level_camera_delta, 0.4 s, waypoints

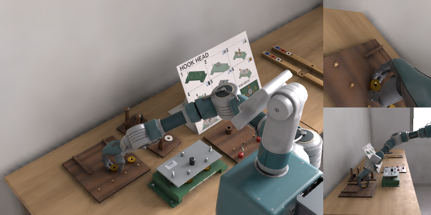R -156 1271 1148, 0 100 0, -88 0 48, 24, tips 15 25 124, 23 64 125, 6 64 125, -10 40 66, -22 39 59. Base. Camera 1300, 1 65 76, 100 -2 0

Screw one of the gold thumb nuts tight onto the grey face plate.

R509479502500500500483t501512498i500497499m500494498r500500495l502501496 B500500500
